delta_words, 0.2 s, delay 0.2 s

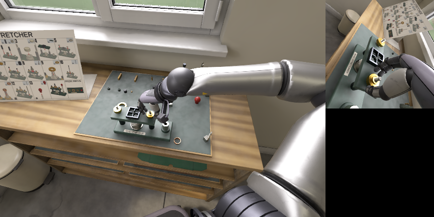R -46 422 317, 0 100 0, -86 0 52, 32, tips 13 17 105, 20 62 106, 6 61 105, -8 34 55. Base. Head -20 51. Camera 1348, 0 78 62, 100 0 0

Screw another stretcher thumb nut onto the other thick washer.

R right 0 ccw 2 close 2t500503500i499497500m500498500r500500500 B500500500
